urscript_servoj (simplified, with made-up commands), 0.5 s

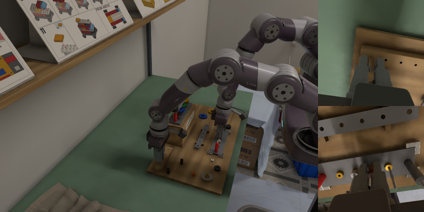R joints -30 34 36 93 0 16 29, 376 -7 51, 0 0 -100, 2 -100 0, 10. L joints 8 62 4 74 0 40 -7, 559 255 73, 0 0 -100, 2 -100 0, 13. Torso joints 747. Base. Camera 253 937 789, 34 -77 -54, -91 -40 -1
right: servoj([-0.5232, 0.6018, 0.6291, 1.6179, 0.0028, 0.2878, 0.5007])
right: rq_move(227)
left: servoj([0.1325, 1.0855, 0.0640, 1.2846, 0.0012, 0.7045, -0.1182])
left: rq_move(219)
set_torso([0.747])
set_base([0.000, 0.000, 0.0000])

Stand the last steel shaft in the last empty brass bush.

right: servoj([-0.5235, 0.6016, 0.6283, 1.6175, 0.0029, 0.2904, 0.5009])
right: rq_move(187)
left: servoj([0.1329, 1.0861, 0.0626, 1.2823, 0.0016, 0.7086, -0.1189])
left: rq_move(255)
